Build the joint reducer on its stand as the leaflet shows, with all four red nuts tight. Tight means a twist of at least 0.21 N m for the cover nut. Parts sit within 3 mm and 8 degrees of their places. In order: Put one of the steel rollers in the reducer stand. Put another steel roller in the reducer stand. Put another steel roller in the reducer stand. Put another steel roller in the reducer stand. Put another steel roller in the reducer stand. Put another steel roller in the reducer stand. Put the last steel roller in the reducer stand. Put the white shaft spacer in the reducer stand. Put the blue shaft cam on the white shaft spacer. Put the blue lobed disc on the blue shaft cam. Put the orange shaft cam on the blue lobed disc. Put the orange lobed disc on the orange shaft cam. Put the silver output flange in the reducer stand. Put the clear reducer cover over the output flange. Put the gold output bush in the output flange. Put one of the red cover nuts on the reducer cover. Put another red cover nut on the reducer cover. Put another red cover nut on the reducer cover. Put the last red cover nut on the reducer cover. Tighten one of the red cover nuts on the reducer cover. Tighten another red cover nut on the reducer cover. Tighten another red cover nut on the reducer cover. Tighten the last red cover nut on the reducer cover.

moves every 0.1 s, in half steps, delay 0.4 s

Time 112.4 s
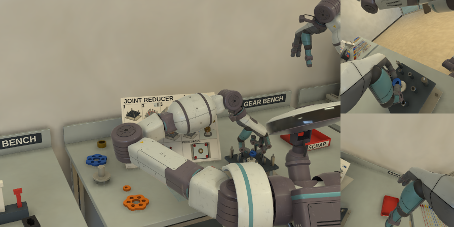C523 R635625695500600501486499599119t521487652i530630654m506630655e715651639 L587716656497600495400497501012t524465633i526421635m509444578e464684613

L500502500t499500500i500499500e505498504
L498498499500500500500t499501500e502496501
L500498500i500498500e502498501
L500496500500502500500t500502500e500496500
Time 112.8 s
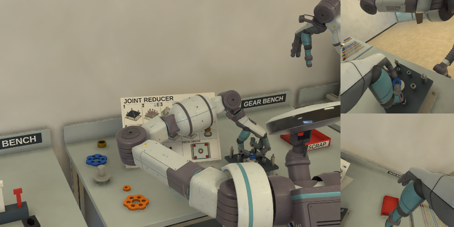C523 R635625695501600501486499599119t521487652i530630654m506630655e715651639 L587719656496598481400498509012t525465633i526421635m509444578e468688617

L500490500t500505500i499495500m500501506
L500474500t500504500i499495500m500500507
L500454500500498500500t501500500i499498500m500500507
L500430500501494498500t501501500i500497500m500500507e501464498
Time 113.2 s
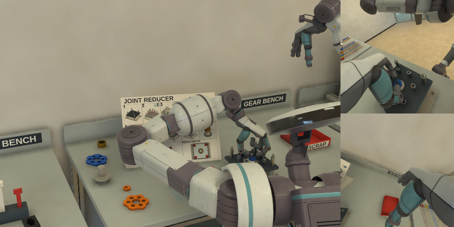C523 R635625695501600501486499599119t521487652i530630654m506630655e715651639 L587719656496598481400498510014t524466633i526419635m509444578e468688617

L500408500501490498500t500505500i499494500m500500506e498450495
L496388500503484499500t499509503i498491503m500501505e496438489
L487378500502480501500t497510508i498491507e495438487
L465380503502478501500t496510514i497492512m500500502e484442474
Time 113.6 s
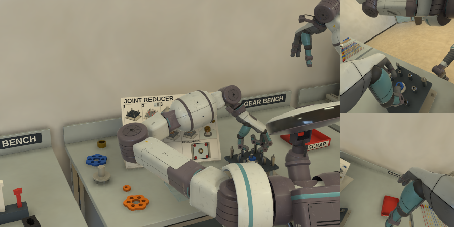C523 R635625695501600501486499599119t521487652i530630654m506630655e715651639 L587710656497598481400498508019t524469633i525415635m509445587e469683617

L437396505502478501500t498509514i498493514e470452461
L406422510503476499500t502509511i499490511e449470440
L383452512503474499500t502511506i500493505e437492427
L370480512503474499500t500511503i500489502e435502419
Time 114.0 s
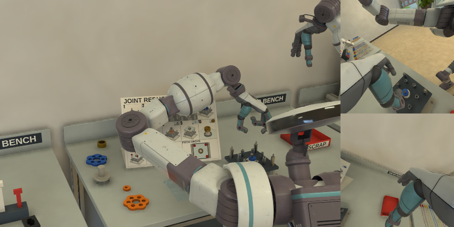C523 R635625695500600501486499599119t521487652i530630654m506630655e715651639 L584686656499599483400498495036t522481642i523403644m509446592e467671614

L370494512502474501500t502512501i500488501e435514418
L370500512504472502500t502512500i500487500e441514416
L370502515504472502500t499508500e447512417
L370500512503470504500e452512417
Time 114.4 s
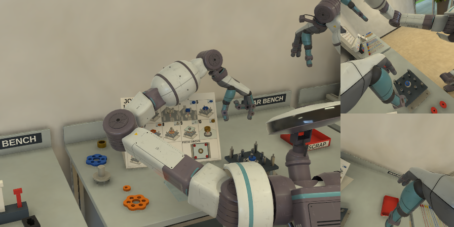C523 R635625695500600501486499599119t521487652i530630654m506630655e715651639 L562675658503599485403499477056t523494654i521391654m509445593e455668599

L370500512503470504500t498501500e461512425
L370500512503470504500e466510428
L369502514503468504500e471510432
L369500514503468504500e474510434
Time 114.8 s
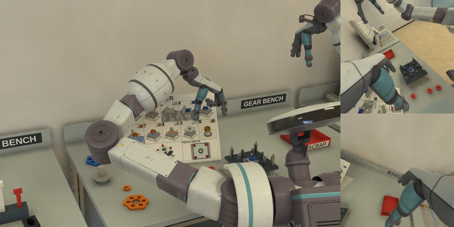C523 R635625695500600501486499599119t521487652i530630654m506630655e715651639 L535675661505599488409500457074t522506654i521379654m509445593e444671582

L370498512504468502500
L370500512503468504500
L371500513503468504500
L371500513505468504500e488506456
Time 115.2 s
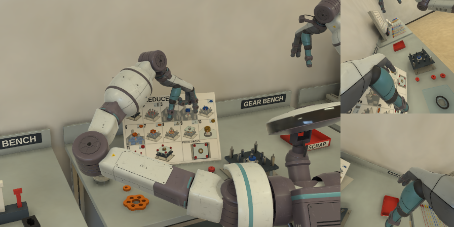C523 R635625695500600501486499599119t521487652i530630654m506630655e715651639 L508675664507599491421500438074t522506654i521378654m509445593e437673567

L371500513504468506500e491498460
L371500513504470506500
L371500513502470505500
L370502515502470505500
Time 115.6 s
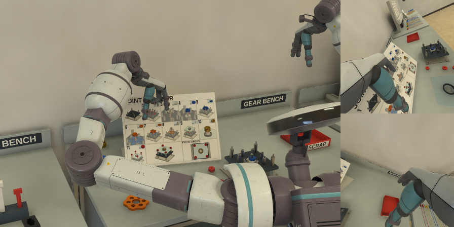C523 R635625695500600501486499599119t521487652i530630654m506630655e715651639 L481675667507600495438501422074t522506654i521378654m509445593e434676557

L370502515502470505500
L371504513502470505500e500494491
L373510514502472505500
L382532514504472506500
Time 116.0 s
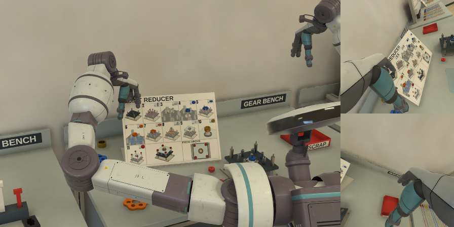C523 R635625695500600501486499599119t521487652i530630654m506630655e715651639 L454675670506600497456500410074t522506654i521378654m509445593e433676552

L397560515502474505500
L424592510502474505500
L453616506502476505500
L480628504502478505500e489530446
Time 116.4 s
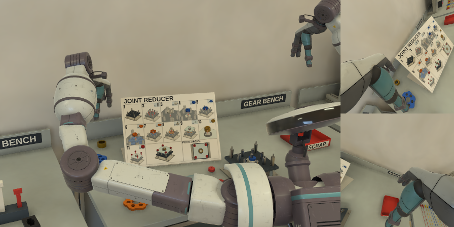C523 R635625695500600501486499599119t521487652i530630654m506630655e715651639 L425679673504600500478501402074t522506654i521378654m509445593e432677551

L496628503502478505500
L504620502503482504500
L504610500501486503500
L504588502502490501500
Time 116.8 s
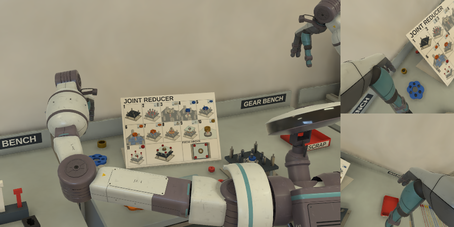C523 R635625695501600501486499599119t521487652i530630654m506630655e715651639 L416699674502600500493500400074t522506654i521378654m509445593e431683544

L504566502
L502536501
hold
hold
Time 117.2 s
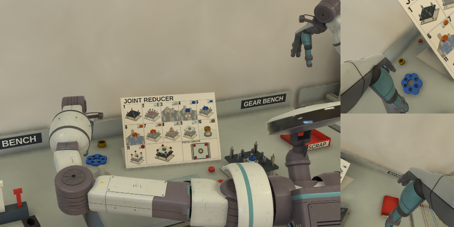C523 R635625695500600501486499599119t521487652i530630654m506630655e715651639 L416723674500600501504501400074t522506654i521378654m509445593e430687537

hold
hold
hold
L517508506
L532516511
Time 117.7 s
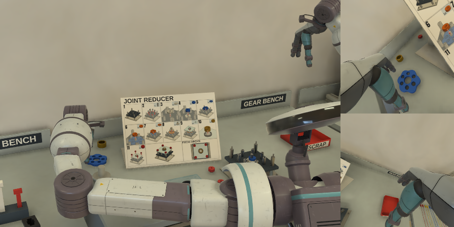C523 R635625695500600501486499599119t521487652i530630654m506630655e715651639 L416726674500600502504502400074t522506654i521378654m509445593e430688536

L541530516
L537536516
L523536511
L510530503
L503516499500500500500
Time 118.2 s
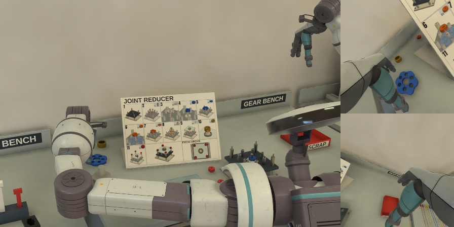C523 R635625695501600501486499599119t521487652i530630654m506630655e715651639 L422729676500600502504502400074t522506654i521378654m509445593e430688537

hold
L500504500t500500499
hold
Li500503500
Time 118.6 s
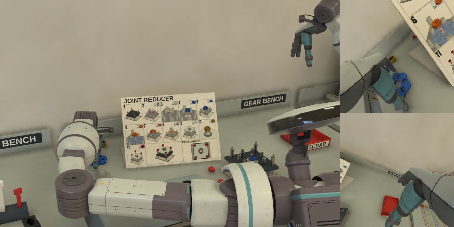C523 R635625695501600501486499599119t521487652i530630654m506630655e715651639 L425735677500600502504502400074t522506654i521378654m509445593e430689538

L500506500t500496500i500506500
L500508500t500493500
Lt500492501i500506500
L497508501t500491501i500507500
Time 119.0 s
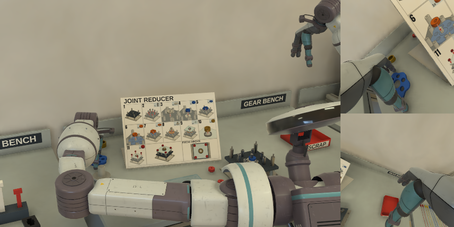C523 R635625695500600501486499599119t521487652i530630654m506630655e715651639 L425735677500600501504501400074t521507653i521379654m509445593e430689538

Lt500491501i500507500
Li500507501
Lt500492501i500508501
Lt500492501
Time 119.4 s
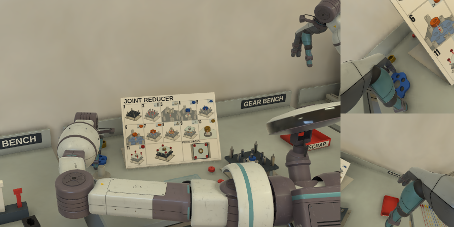C523 R635625694500600501486499599119t521487652i530630654m506630655e715651639 L425735677500600501504501400068t521504653i521385654m509445593e430689538

Lt501495501i501502500
Lt501488501i501508500m500500497
L500508500t501482501i502514500m500501496
L500492500t501485501i501512501
L499472502m500500496e499490502
L499440502t500490501i500510501m500500496e500484504
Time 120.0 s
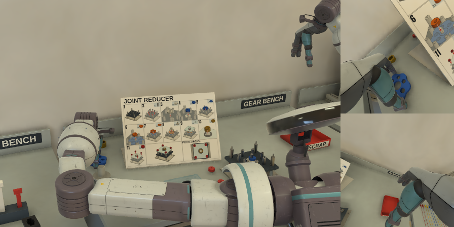C523 R635625695500600501486499599119t521487652i530630654m506630655e715651639 L425735677500600501504501400063t521501653i521389654m509445592e430689538

L500412500502498501500t500491500i500509500m500500496e501484507
L501388498t500492500i500508500m500500496e501482516
L502376501500496500500m500500496e502476523
L502368501500494500500t501493501i501507500m500500497
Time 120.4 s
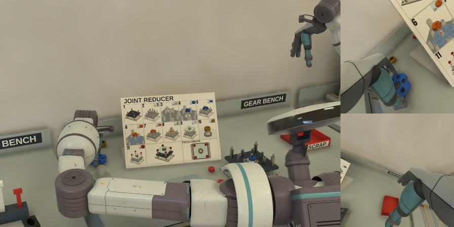C523 R635625695501600501486499599119t521487652i530630654m506630655e715651639 L425729678500600501504501400061t521499653i521390655m509446587e430688538

L504368502m500499498
L513368500498496499500t500493501i500506501
L530374497498494499500m500499500
L562394492499494502500m500500501e507468526
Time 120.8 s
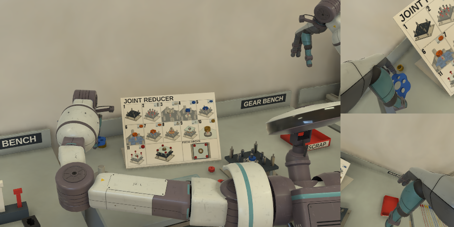C523 R635625695501600501486499599119t521487652i530630654m506630655e715650639 L425705677500600502507502400061t521499653i521390655m509446582e430683542

L592418489499494502500i501506500e506468514
L618448486499494502500t500494500m500500501
L628476484499494502500m500500501
L630494483498494499500
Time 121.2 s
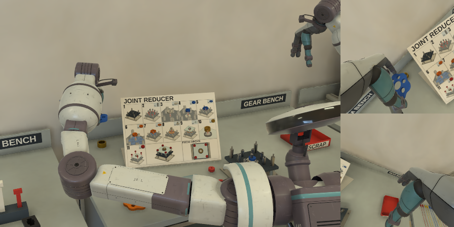C523 R635625695501600501486499599119t521487652i530630654m506630655e715650639 L433677676500600502512502401061t521499653i521389655m509445582e432678549

L630500483499492497500
L633502482499494497500e506488521
L635500483498494499500e508480529
L635498483498494499500e512478539
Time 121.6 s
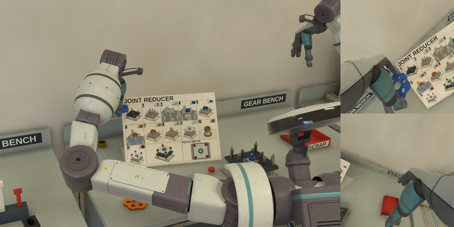C523 R635625695500600501486499599119t521487652i530630654m506630655e715651639 L456672673499600502516502401062t521499653i522389655m509445583e433675551

L635500483498494499500e515478547
L632500484498494499500e520470554
L632500484498492499500
L633500482498492499500
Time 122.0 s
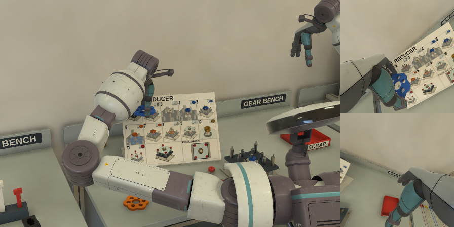C523 R635625695501600501486499599119t521487652i530630654m506630655e715651639 L484672669499600502521502402062t521499653i522389655m509445583e434671556

L633498482500494500500e535466575
L633498482500494500500e544458579
L633500482498494499500e553452583
L633500482498494499500e560452587
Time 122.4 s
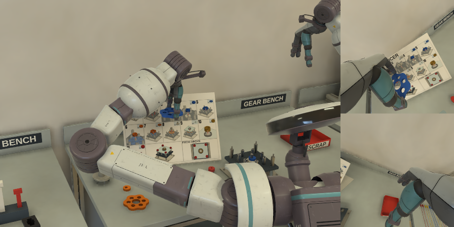C523 R635625695501600501486499599119t521487652i530630654m506630655e715651639 L514673665499600502527502404062t521499653i522389655m509445583e439665569

L633500482498494499500e569448587
L633500482498494499500e577450588
L633500482500494500500e584452587
L633506482500494500500e593456587
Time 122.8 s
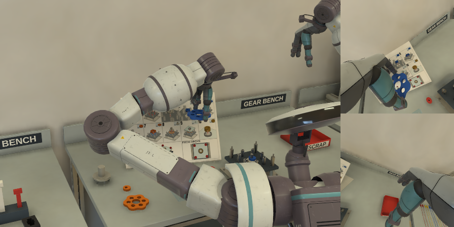C523 R635625695501600501486499599119t521487652i530630654m506630655e715650639 L538673662499600502531503405062t521499653i522389655m509445583e450656586

L629518482e599460581
L616546485498496499500e589476572
L595576488498494499500
L562604492500494500500
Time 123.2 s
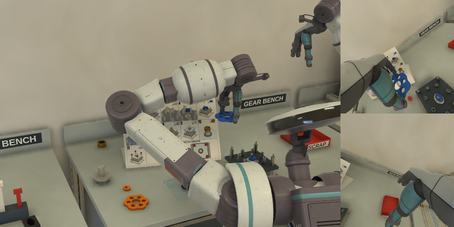C523 R635625695501600501486499599119t521487652i530630654m506630655e715651639 L569674658498600502536503407062t521499653i522389655m509445583e467646604

L533618496500496500500e526544542
L512614497e509526518
L503594499501498498500e503506504
L499566497e500504500
